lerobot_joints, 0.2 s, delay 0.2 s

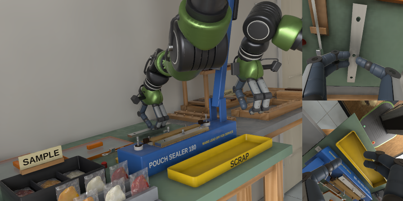R joints -30 -21 140 -34 -95 -131, 333 -146 103, 0 0 -100, -87 49 0, 47, tips 0 -32 129, 12 31 131, -12 31 130. L joints -32 39 50 -26 -54 -139, 674 -97 20, 4 1 -100, 100 1 4, 12, tips 0 15 129, 12 -14 131, -12 -14 131. Torso joints 611. Base. Camera -113 570 292, 75 -64 -17, -66 -75 -9
{"right_j1.pos": -30.3, "right_j2.pos": -20.9, "right_j3.pos": 139.8, "right_j4.pos": -34.1, "right_j5.pos": -95.0, "right_j6.pos": -130.5, "right_grip.pos": 37, "right_thumb_x.pos": 0.0, "right_thumb_y.pos": -32.4, "right_thumb_z.pos": 129.5, "right_index_x.pos": 11.5, "right_index_y.pos": 31.3, "right_index_z.pos": 130.7, "right_middle_x.pos": -11.5, "right_middle_y.pos": 31.2, "right_middle_z.pos": 130.4, "left_j1.pos": -31.8, "left_j2.pos": 38.5, "left_j3.pos": 50.0, "left_j4.pos": -26.5, "left_j5.pos": -54.2, "left_j6.pos": -139.0, "left_grip.pos": 10, "left_thumb_x.pos": 0.0, "left_thumb_y.pos": 15.3, "left_thumb_z.pos": 128.8, "left_index_x.pos": 11.5, "left_index_y.pos": -13.8, "left_index_z.pos": 131.0, "left_middle_x.pos": -11.5, "left_middle_y.pos": -13.8, "left_middle_z.pos": 130.8, "t1.pos": 611.2, "forward.pos": 0.0, "left.pos": 0.0, "turn_left.pos": 0.0}

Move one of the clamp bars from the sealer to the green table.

{"right_j1.pos": -30.3, "right_j2.pos": -20.9, "right_j3.pos": 139.7, "right_j4.pos": -34.1, "right_j5.pos": -94.9, "right_j6.pos": -130.5, "right_grip.pos": 37, "right_thumb_x.pos": 0.0, "right_thumb_y.pos": -32.5, "right_thumb_z.pos": 129.4, "right_index_x.pos": 11.5, "right_index_y.pos": 31.4, "right_index_z.pos": 130.6, "right_middle_x.pos": -11.5, "right_middle_y.pos": 31.7, "right_middle_z.pos": 130.3, "left_j1.pos": -31.8, "left_j2.pos": 38.9, "left_j3.pos": 46.7, "left_j4.pos": -27.5, "left_j5.pos": -51.3, "left_j6.pos": -137.1, "left_grip.pos": 0, "left_thumb_x.pos": 0.0, "left_thumb_y.pos": -0.6, "left_thumb_z.pos": 117.9, "left_index_x.pos": 11.5, "left_index_y.pos": -0.7, "left_index_z.pos": 123.9, "left_middle_x.pos": -11.5, "left_middle_y.pos": -1.7, "left_middle_z.pos": 124.6, "t1.pos": 611.2, "forward.pos": 0.2, "left.pos": 0.2, "turn_left.pos": 0.0}
